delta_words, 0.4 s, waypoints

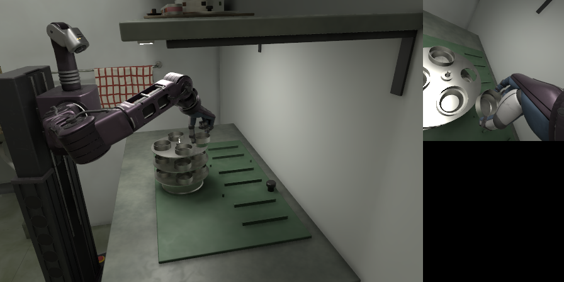R -43 342 836, 0 100 -1, 62 1 79, 35, tips 12 7 104, 13 71 105, 6 38 52, -8 35 48, -18 34 43. Base. Camera 1424, -1 39 92, 100 3 0

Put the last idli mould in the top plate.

R left 16 down 12 away 94 tipaway 1 cw 5 close 15t500512499i501488499m500500500r500501499l500501500 B500500500
